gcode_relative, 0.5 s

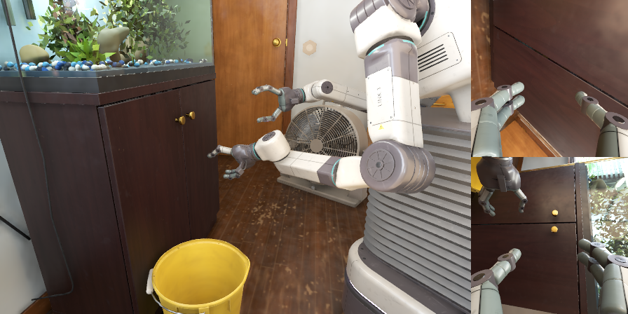R 612 281 672, 22 96 -17, 3 17 99, 89, tips 0 -54 146, 12 53 147, -12 52 147. L 578 470 484, 79 42 -45, 15 58 80, 80, tips 0 49 145, 12 -47 147, -12 -47 147. Camera -270 887 852, 82 -47 -34, -50 -87 -1

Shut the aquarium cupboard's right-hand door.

M2
